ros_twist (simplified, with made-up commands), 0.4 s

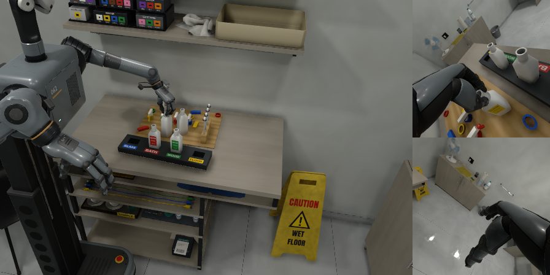R 391 -409 1434, 0 0 -100, 100 0 0, 96, tips 17 -13 122, 29 106 123, 6 107 125, -18 107 121. L 325 563 989, 0 1 -100, -92 40 0, 13, tips 17 -31 123, 24 -58 125, 6 -63 125, -13 -40 60. Base. Camera 758 -987 2051, -11 79 -61, 99 16 4

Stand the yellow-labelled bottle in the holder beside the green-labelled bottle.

right_twist: {linear: {x: 0.000, y: 0.000, z: 0.000}, angular: {x: 0.00, y: 0.00, z: 0.00}}
right_gripper: {position: 0.096}
right_thumb: {thumb_x: 0.000, thumb_y: 0.000, thumb_z: 0.000}
right_index: {index_x: 0.000, index_y: 0.000, index_z: 0.000}
right_middle: {middle_x: 0.000, middle_y: 0.000, middle_z: 0.000}
right_ring: {ring_x: 0.000, ring_y: 0.000, ring_z: 0.000}
left_twist: {linear: {x: 0.009, y: -0.016, z: 0.092}, angular: {x: 0.00, y: 0.00, z: 0.43}}
left_gripper: {position: 0.000}
left_thumb: {thumb_x: 0.000, thumb_y: 0.000, thumb_z: 0.000}
left_index: {index_x: 0.000, index_y: 0.000, index_z: 0.000}
left_middle: {middle_x: 0.000, middle_y: 0.000, middle_z: 0.000}
left_ring: {ring_x: 0.000, ring_y: -0.001, ring_z: -0.002}
cmd_vel: {linear: {x: 0.000, y: 0.000}, angular: {z: 0.000}}
